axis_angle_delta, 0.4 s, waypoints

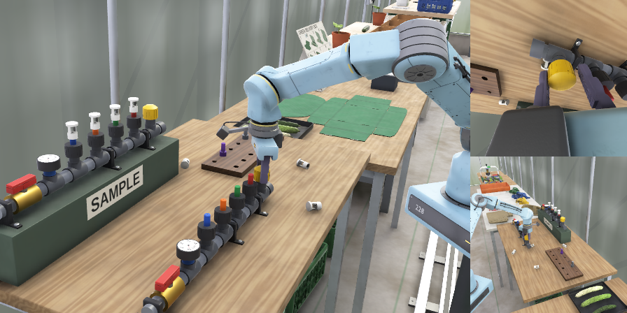R 595 -140 87, 0 0 -100, 24 97 0, 42. Base. Camera 1078 882 571, -35 -86 -37, -93 36 5

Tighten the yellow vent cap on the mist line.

position: 0.1 -0.1 0.0; rotation: 0.00 0.00 1.00 5.0; gripper: 5.0
base: 0.0 0.0 0.0
